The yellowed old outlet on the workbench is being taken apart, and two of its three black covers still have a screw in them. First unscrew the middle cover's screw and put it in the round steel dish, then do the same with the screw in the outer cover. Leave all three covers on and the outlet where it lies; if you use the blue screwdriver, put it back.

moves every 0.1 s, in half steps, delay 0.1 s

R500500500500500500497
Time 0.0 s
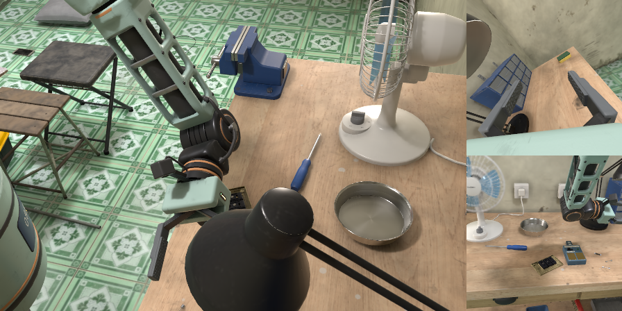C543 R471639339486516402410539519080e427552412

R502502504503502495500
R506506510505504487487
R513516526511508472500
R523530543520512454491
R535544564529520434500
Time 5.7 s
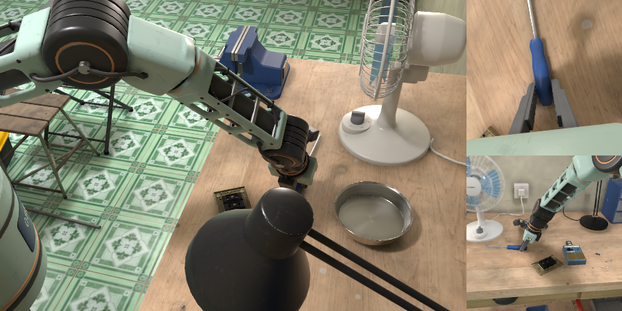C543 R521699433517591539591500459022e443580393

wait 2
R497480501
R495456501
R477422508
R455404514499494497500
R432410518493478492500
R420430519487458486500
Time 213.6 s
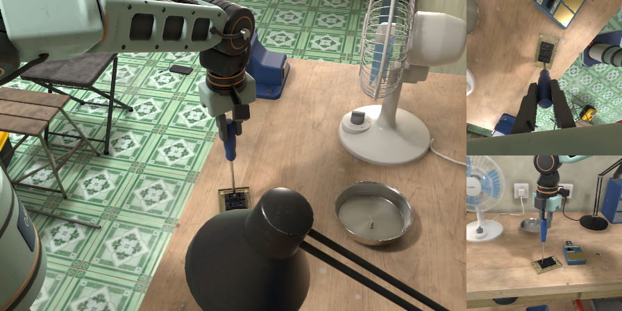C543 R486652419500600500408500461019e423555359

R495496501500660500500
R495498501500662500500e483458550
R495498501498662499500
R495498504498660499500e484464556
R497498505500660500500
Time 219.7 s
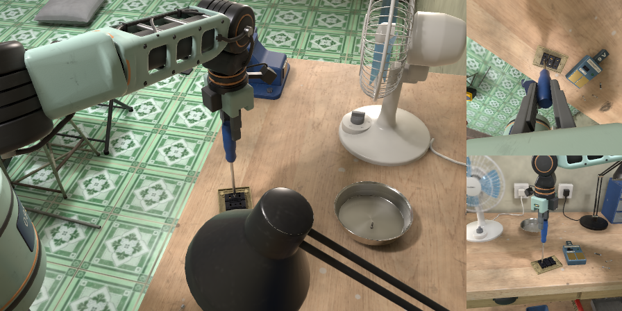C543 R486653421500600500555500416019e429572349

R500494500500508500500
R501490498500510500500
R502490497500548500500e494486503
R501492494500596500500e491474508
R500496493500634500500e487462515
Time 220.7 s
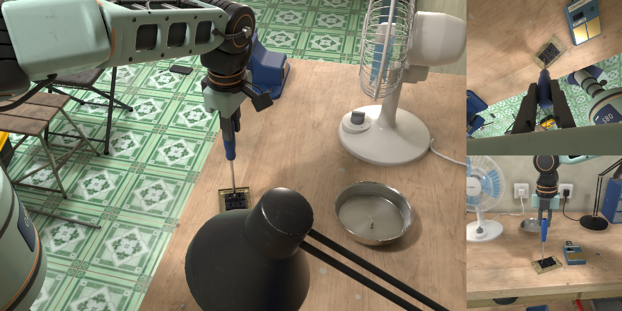C543 R486652419500600500442500419019e425561354

R495498497500660500500e483450541
R494498499500660500500
R494498499500660500500
R495498501500660500500e483454550
R494498503500660500500
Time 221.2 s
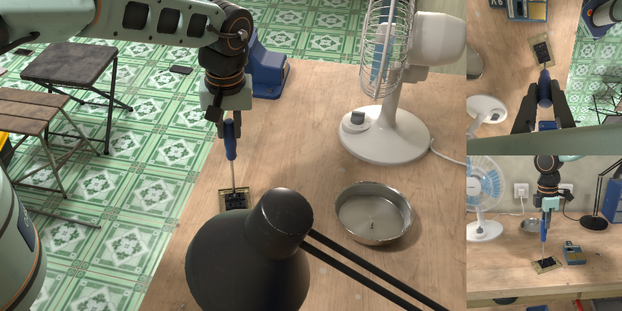C543 R485652419500600500401500515019e422551362

R494498503500660500500e483460553
R496498502500660500500
R497498505500662500500e484466556
R497498505500662500500
R499498506500660500500
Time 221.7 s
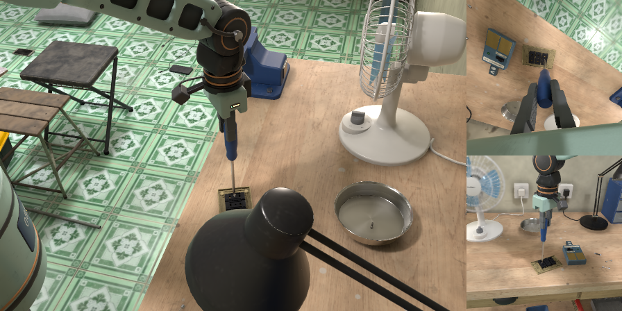C543 R484652420500600500468500595019e418543373

R500498504500660500500e488476558
R501498505498660499500
R502498504498660499500
R505498503498660499500e491484555
R505498503500660500500
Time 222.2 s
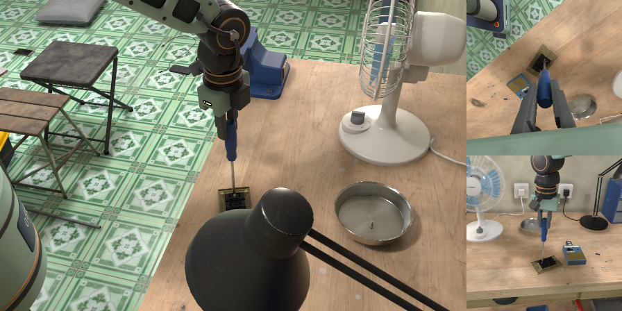C543 R485652421500600500570500572019e416538385

R506498501500660500500
R507498500501660498500
R504498500500652500500e492494551
R503498499498612499500
R501500498
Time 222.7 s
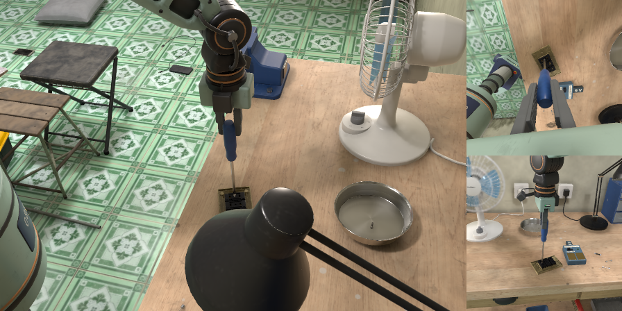C543 R486652421500600500596500472019e414536396

R500508500
R500514500
R500514500500502500500
hold
hold
hold
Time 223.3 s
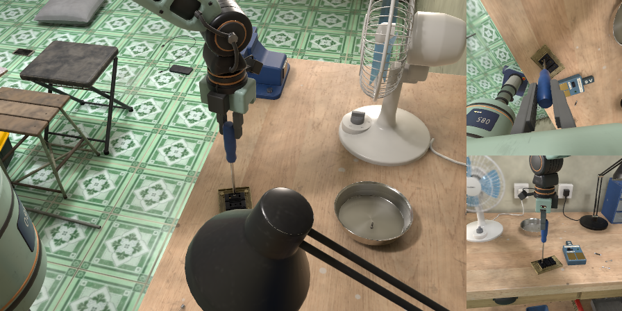C543 R486653421500600500589500455019e414536399

R500512500
R497518501500492500500
R496518502500450500500
R495518501500400500500e513510461
R493520500502360501500
R494518499502342501500
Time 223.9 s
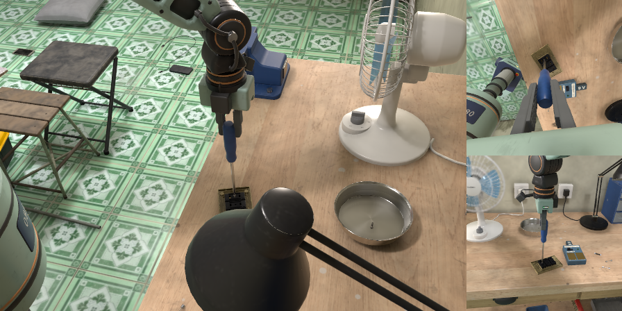C543 R485653421500600499600499493019e415536395

R493518496503336502500
R495520497501334503500e518522437
R495520497501332503500e518526432
R496520495501332503500e519530430
R497520494501332503500e519532430
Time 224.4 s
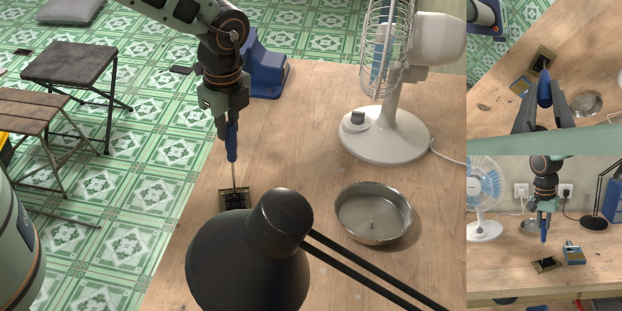C543 R485653421501600499560500580019e416538386

R497520494501334503500e520534433
R500520493501334503500e520538433
R500520493501334503500e520542433
R501520494501332503500e522546434
R502520492501332503500e524550435
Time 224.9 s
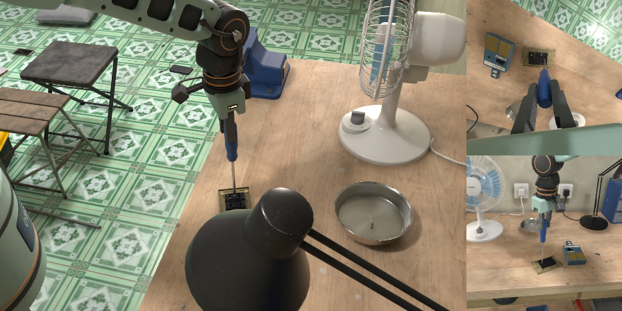C543 R484653420501600499454501589019e419543374

R503520495501332503500e524554438
R505520496501334503500e523556440
R505520496501334503500e523560444
R505520499501334503500e524562447
R505520499502334501500e523564448
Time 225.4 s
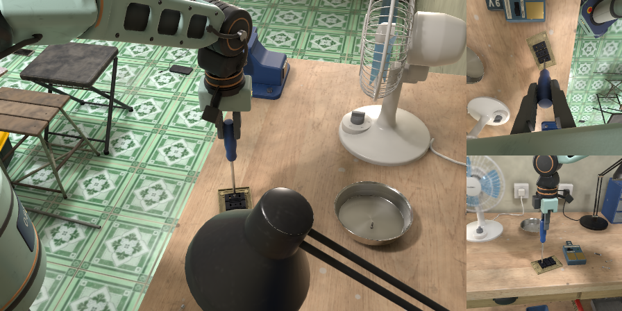C543 R485653419500600500400500497019e423552362

R504520500502332501500e522564453
R505520503500332500500e522564457
R505520503500332500500e522564462
R504520505500334500500e520564465
R502520504502334501500e519562467
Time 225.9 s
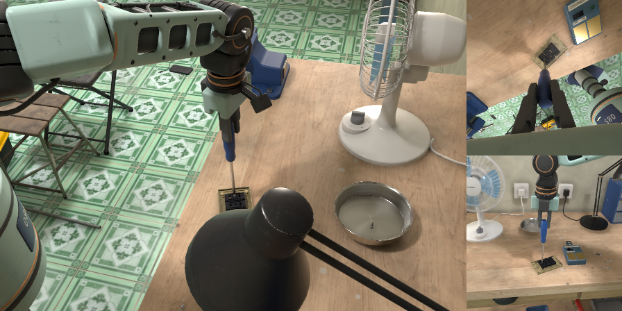C543 R486653420500600499460499408019e426562354

R500520504502334501500e517560471
R500520504502342501500e515556474
R498520503502382501500e511544481
R499520502e508532486
hold
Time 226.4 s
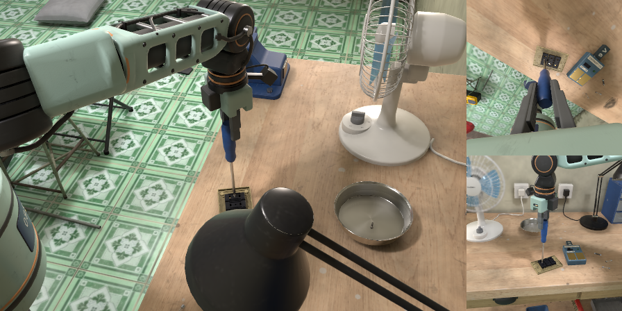C543 R486653421500600499555499417019e429571350

hold
hold
hold
R501520498503512499500
R501518498503526499500
R501510498503526499500
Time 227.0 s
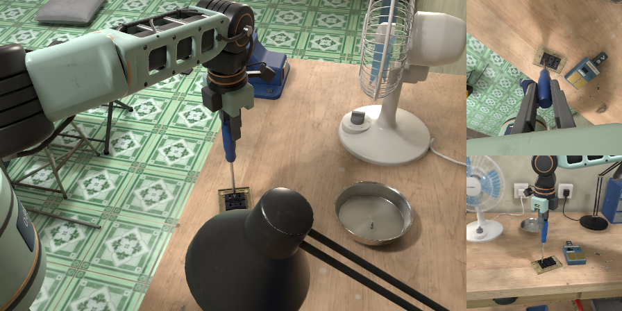C543 R486653421500600499560499420019e429572349

R500502500
R500494500500508500500
R500490500500510500500
R501490498500550500500e494484503
R501490494500596500500e490470510
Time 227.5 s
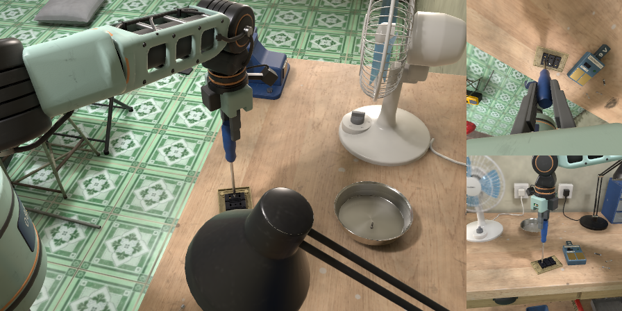C543 R486653421500600500550500413019e429571349

R501496491500634500500e488462516
R500498493500652500500e485454522
R499498495500658500500
R496498495500660500500
R496498495500660500500e483448534
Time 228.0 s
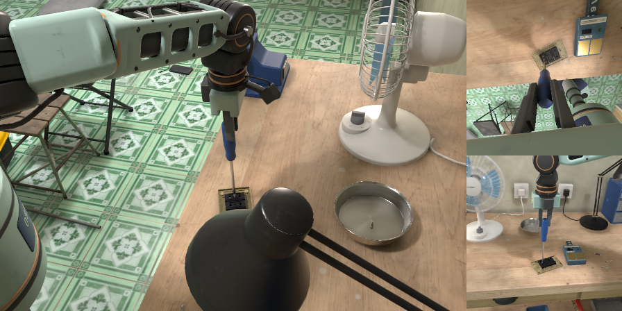C543 R486652419500600500460500408019e426561354

R496498495500660500500
R495498497500660500500e483452538
R494498499500660500500
R493498500498660499500e481452545
R493498500498660499500
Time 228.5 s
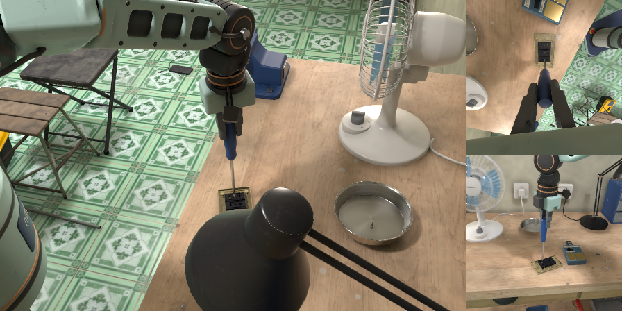C543 R486652419500600500402500482019e423553360

R495498501500660500500
R496498502500660500500e482458555
R495498504500660500500
R496498502500660500500
R497498505500660500500e486468557
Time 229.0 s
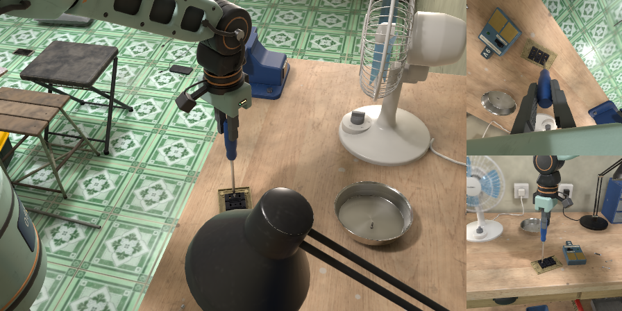C543 R485652419500600500439500579019e419545370

R499498506500660500500
R501498505500660500500
R502498504498660499500e488478558
R502498504498660499500
R504498505498660499500
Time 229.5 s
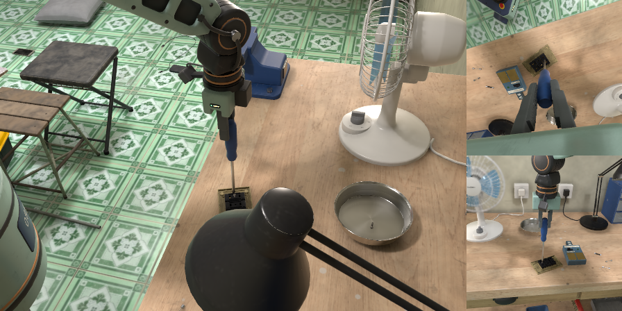C543 R484652420500600500543500590019e416539382

R505498503500660500500
R505498503501660498500e491488552
R506496501501660498500
R505498499500652500500
R504498498500612500500
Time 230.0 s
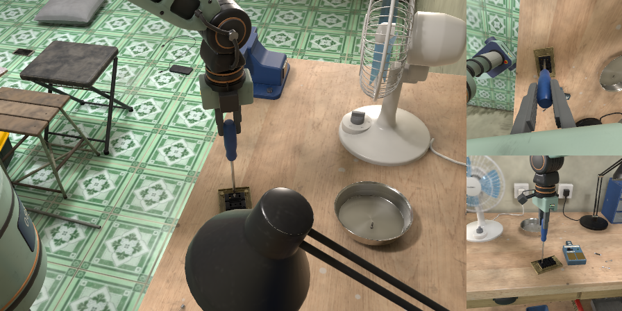C543 R485652421500600500600500503019e414536393

R503502499498564499500
R500508500
R498514499
R498512499500502500500
hold
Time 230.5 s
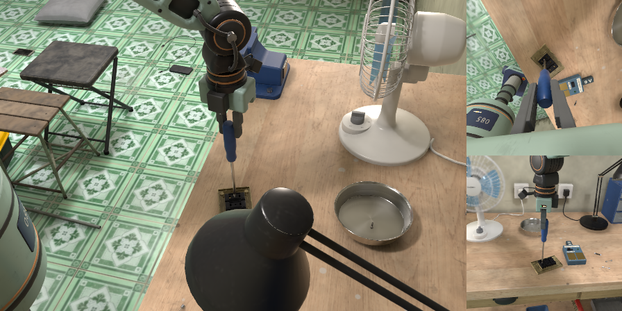C543 R486653421500600500589499455019e414536398

hold
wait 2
R500504500
R500498500
hold
R497500501
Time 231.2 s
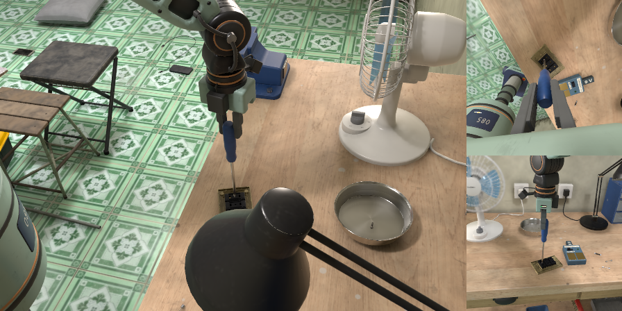C543 R486653421500600500589500455019e414536398

R496500500
R496502500
R497506501
R500508500
hold
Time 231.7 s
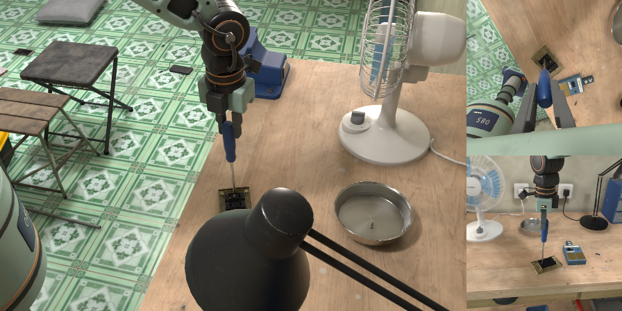C543 R486653421501600500589499455019e413535398

hold
hold
R500512500
R499518502500492500500e512510491
R499518502500450500500
R496518502500402500500
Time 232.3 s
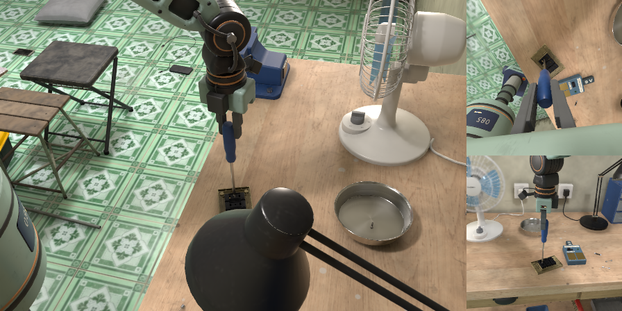C543 R486653421500600500590500456019e414536398

R496518500502362501500
R494518499502342501500e516516440
R494518499502336501500e516520436
R495518497502334501500e518522432
R496520495501334503500e517526434
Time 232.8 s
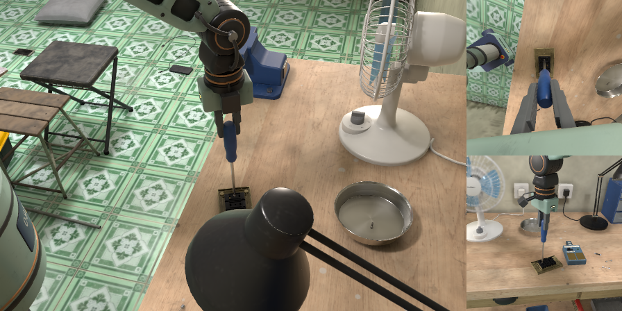C543 R485653421501600499593500536019e415537390

R496520495501334503500e520528433
R497520494501334503500e520532433
R498520492501334503500e520534433
R500520493501334503500e521540431
R500520493501334503500
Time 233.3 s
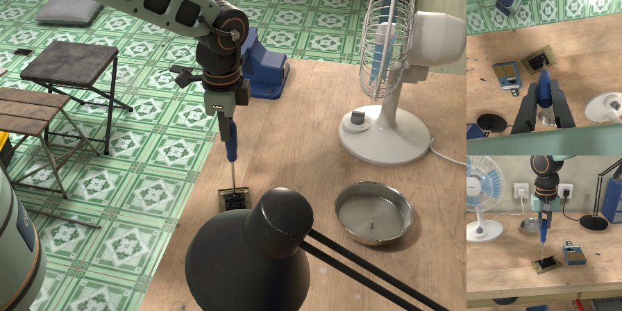C543 R484653420501600499508501600019e418541378

R502520492501334503500
R504520493501334503500
R506520494501332503500e524554438
R505520496501332503500e524560438
R506520497502334501500e523562440
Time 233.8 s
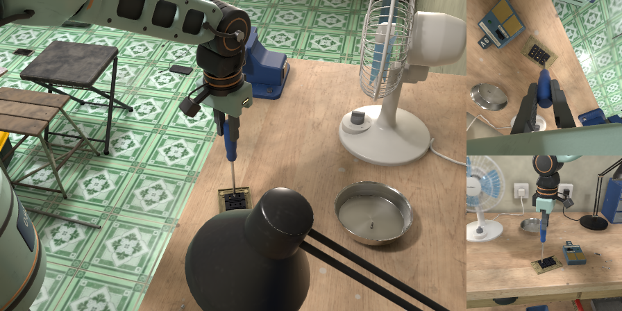C543 R485653419500600499414501551019e421548367

R505520499502334501500e523562444
R505520499502334501500e523564448
R506520501500334500500e524564454
R505520503500334500500e522564457
R505520503502334501500e522564462
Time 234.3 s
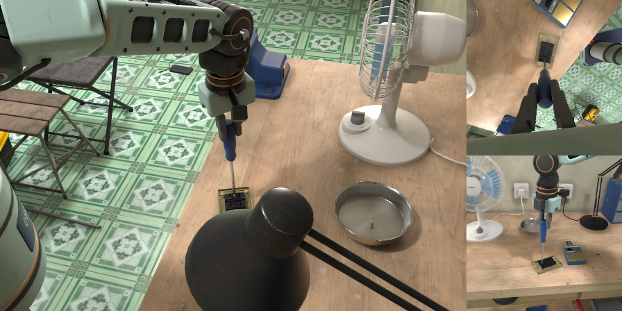C543 R486653419500600500417500444019e425558357

R502520504502334501500e520564465
R502520504502334501500e518562469
R500520504502334501500e517562471
R500520504500342500500e515558474
R500520504500384500500
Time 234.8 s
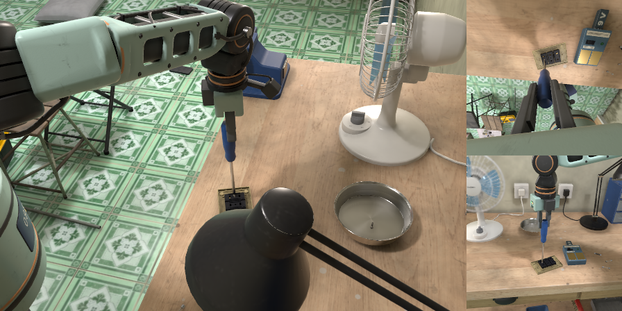C543 R486653420500600500525499403019e429570350

R499520502502432501500
hold
hold
hold
hold
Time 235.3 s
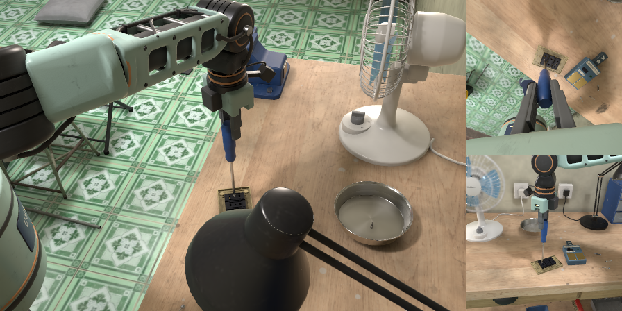C543 R486653421500600499561499421019e429573349

R501520498500514500500
R501518498503528499500
R501510498503528499500
R501502498
R501494498
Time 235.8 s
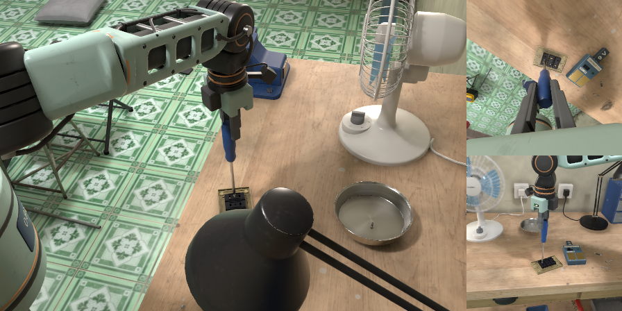C543 R486653421500600500553500415019e429572349

R500490500500512500500
R499490497500550500500e495484504
R499492495500596500500e491470511
R500496493500634500500e488460516
R500498493500652500500
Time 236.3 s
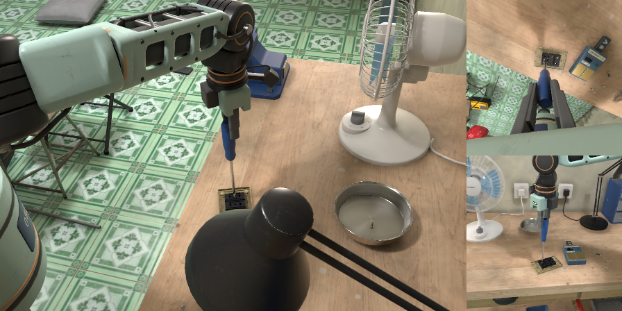C543 R486652420500600500523500403019e427568350

R500498493500658500500e484450528
R497498494500660500500
R496498495500660500500e484450532
R493498496500660500500
R495498497500660500500
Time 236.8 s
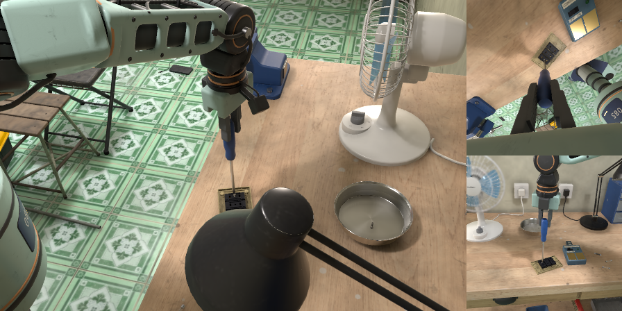C543 R486652419500600500433500426019e425559355

R494498499500660500500e482450543
R494498499500660500500
R493498500500660500500
R495498501500660500500e482456552
R495498504500660500500
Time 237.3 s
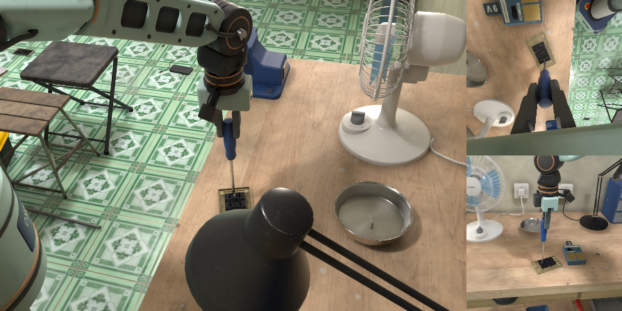C543 R485652419500600500403500526019e421549363

R495498504500660500500e485464554
R498498503500660500500
R497498505500660500500
R499498506500660500500e487472559
R499498506500660500500
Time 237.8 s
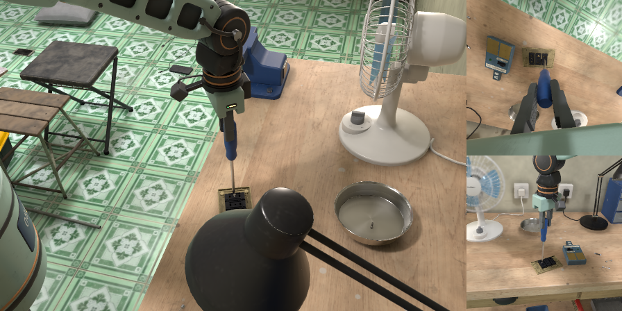C543 R484652420500600500479500598019e418542375

R501496505500660500500
R502498504500660500500e490482557
R505496503498660499500
R505498503500660500500
R506498501500660500500e492488553
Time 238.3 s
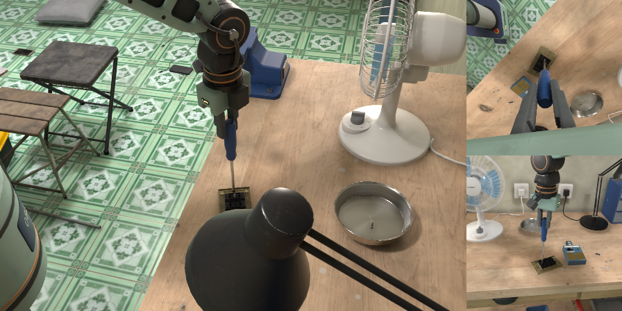C543 R484652421500600500577500564019e415537386

R506498501500660500500
R505498499500652500500
R504500498498612499500
R501502498498564499500
R500508500
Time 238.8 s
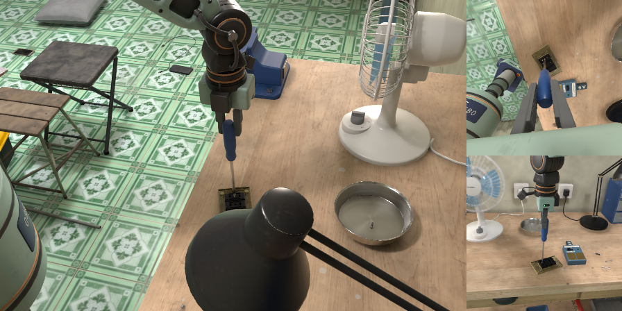C543 R486652421500600500594500466019e414535397

R500514500
hold
hold
hold
R500504500e502502489
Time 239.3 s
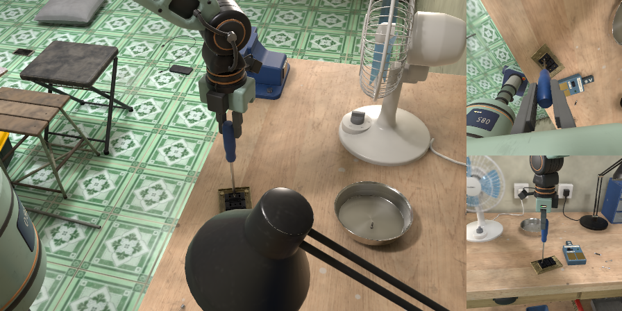C543 R486653421500600499589500455019e414536399

R500498500
hold
hold
R499500502
R499502502
R499504502
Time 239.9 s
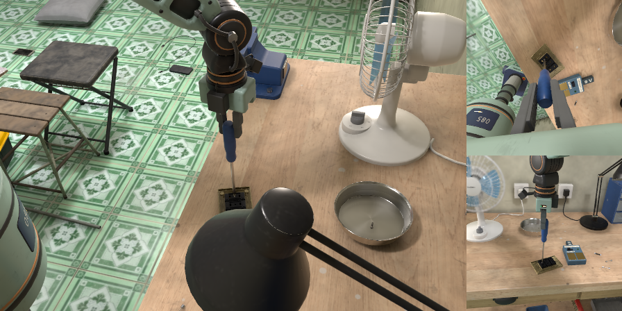C543 R486653421500600500589500455019e414536397

R500508500
hold
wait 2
R499502502
R499498502
hold
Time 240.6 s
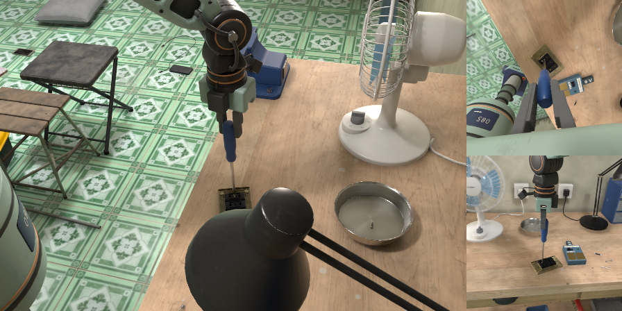C543 R486653421500600499589500455019e414536398

R499500502
R499500502
R497500501
R496498500
R495498497
R499498495
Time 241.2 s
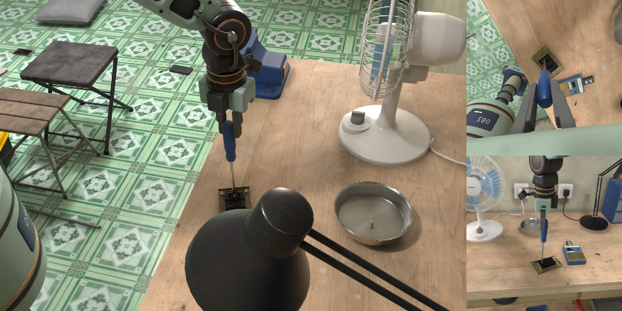C543 R486653421500600500590500455019e414536398

hold
R504498498
R505498499
R505498503
R504500505
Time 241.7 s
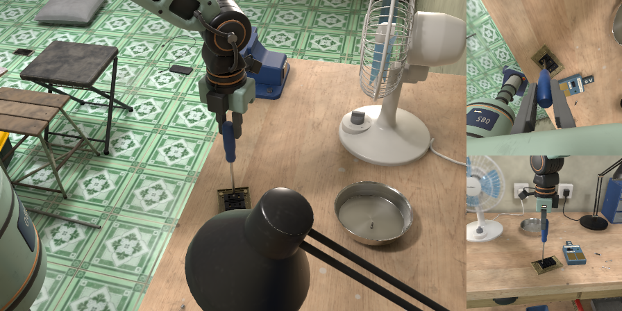C543 R486653421500600500590500455019e414536397

R499500506
hold
R495498501
R494498499
R497498498
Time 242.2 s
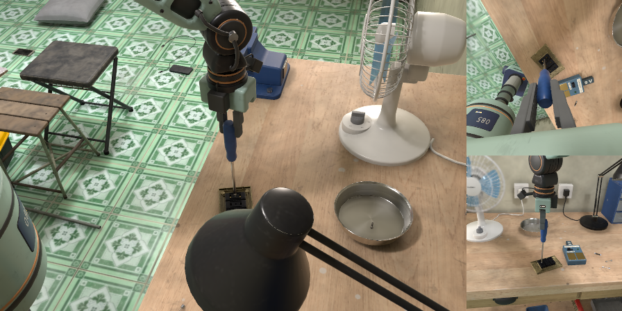C543 R486653421500600500590500455019e414536398

R499500497
R501504498
R501506498
R501506498
hold
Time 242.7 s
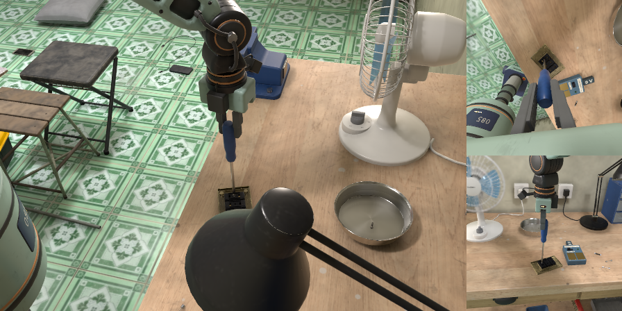C543 R486653421500600500590500455019e414536398

hold
R500512500
R498516499500492500500
R497518501500452500500
R496518500500402500500
R494518499500362500500e513514450
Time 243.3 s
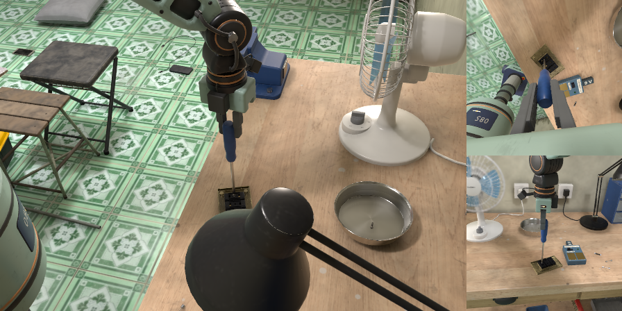C543 R486653421500600500592500460019e414536397

R494518499500342500500e514516439
R493518496502336501500
R494518494502334501500
R494518494502334501500
R495518493500334500500e518528437
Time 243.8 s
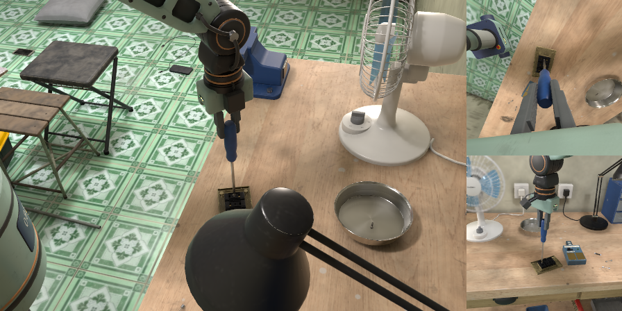C543 R485653421500600500583500556019e416538387

R497518494499334502500e520532433
R498518492499334502500e521536431
R500518493499334502500e522540434
R501518491499334502500e521542436
R502518492499334502500e523546437
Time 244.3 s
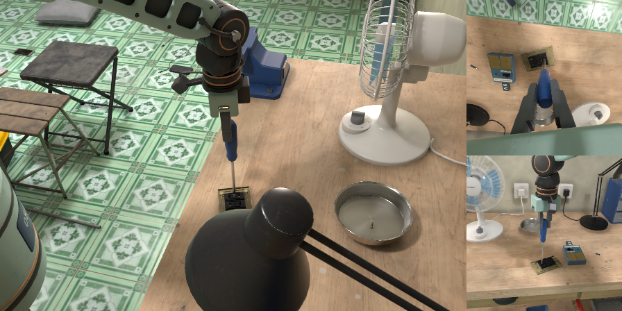C543 R484653420501600500486500599019e418542375

R504518493499334502500e523550440
R504518493499332502500e524552442
R505518496499332502500e523556444
R505518496500334500500e524558447
R506518497500334500500e523560451
